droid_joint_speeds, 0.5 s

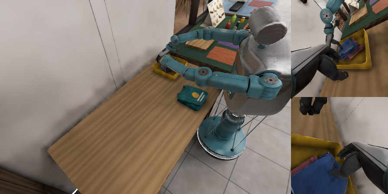R joints 88 40 -87 60 87 -44 -5, 683 -290 876, 1 0 -100, 92 40 1, 49, tips 15 15 124, 21 79 126, 4 80 126. L joints 91 -9 -80 29 111 -54 -52, 623 -116 935, 4 -16 -99, -22 96 -17, 47, tips 15 -16 124, 21 -78 125, 4 -78 125. Torso joints 264. Base. Camera 493 878 1719, 21 -63 -75, -97 -25 -7

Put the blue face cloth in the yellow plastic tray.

[0.06, 0.06, -0.03, 0.10, 0.02, 0.01, 0.02, 0.48, 0.000, 0.000, 0.000, 0.000, 0.000, 0.000, 0.000, 0.000, 0.000, 0.00, 0.00, 0.00, 0.00, 0.00, 0.00, 0.00, 0.51, 0.000, 0.000, 0.000, 0.000, 0.000, 0.000, 0.000, 0.000, 0.000, 0.000, 0.000, 0.000, 0.000]
